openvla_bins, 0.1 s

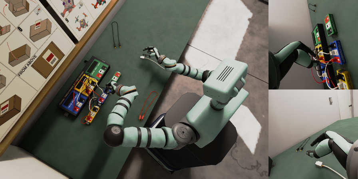R 69 -251 1441, -95 0 32, 7 -98 21, 10, tips 12 23 105, 13 56 106, 6 36 62. L -160 10 1269, -67 44 59, 29 90 -34, 8, tips 13 -24 105, 13 -54 105, 5 -37 62. Base. Camera 1333, 8 -37 -93

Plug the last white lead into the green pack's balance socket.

137 132 140 117 139 131 34 128 128 128 128 128 128 128 128 128 128 128 128 128 128 128 25 128 128 128 128 128 128 128 128 128 128 128 128
